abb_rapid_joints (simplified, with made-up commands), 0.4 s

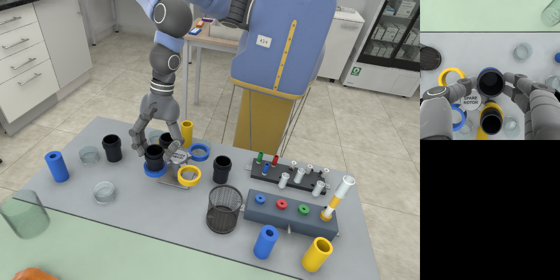R joints 119 32 -119 101 -67 8 -118, 859 -176 1030, 26 0 -97, 8 -100 2, 51, tips 0 -37 176, 15 36 178, -15 37 178. Torso joints 647. Base. Camera 1322 143 1549, -73 -25 -64, -39 92 9
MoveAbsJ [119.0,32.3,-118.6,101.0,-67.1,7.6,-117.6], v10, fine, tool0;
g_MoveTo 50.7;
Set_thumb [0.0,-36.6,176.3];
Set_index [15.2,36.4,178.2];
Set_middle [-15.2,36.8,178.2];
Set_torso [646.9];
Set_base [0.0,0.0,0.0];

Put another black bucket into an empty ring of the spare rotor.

MoveAbsJ [116.7,32.3,-119.6,101.5,-65.1,4.9,-117.1], v100, fine, tool0;
g_MoveTo 35.9;
Set_thumb [0.0,-18.2,171.6];
Set_index [15.2,21.4,175.3];
Set_middle [-15.2,20.8,175.0];
